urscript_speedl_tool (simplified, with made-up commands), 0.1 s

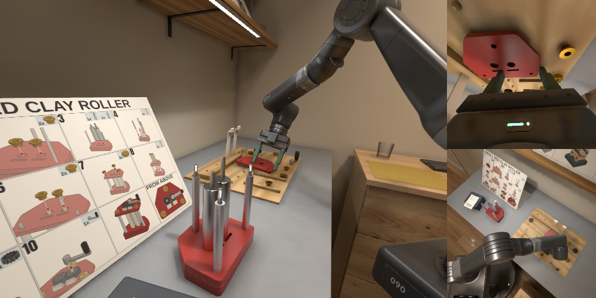R 168 259 724, -36 86 -36, 84 13 -52, 75. Base. Camera 291, 1 28 96, 100 -4 0

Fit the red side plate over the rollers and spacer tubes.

speedl(in_tool([-0.033, -0.007, -0.052, 0.00, 0.00, 0.00]), a=5)
rq_move(104)
set_base([0.000, 0.000, 0.00])
